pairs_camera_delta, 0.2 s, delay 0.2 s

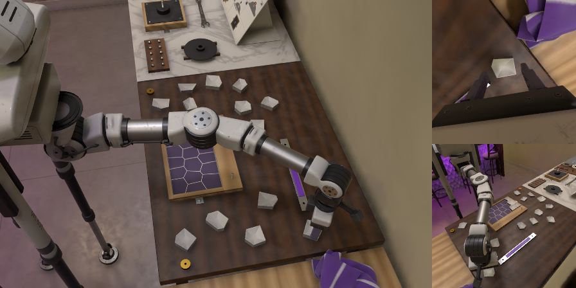R 288 227 1224, -1 62 79, -34 74 -58, 68. Base. Camera 1154, 0 -62 -78

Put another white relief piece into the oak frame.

position x=+0 y=-1 z=+2 rotation rx=+0.1 ry=+0.2 rz=-0.2 | base forward=+0 left=+0 turn_left=+0.0
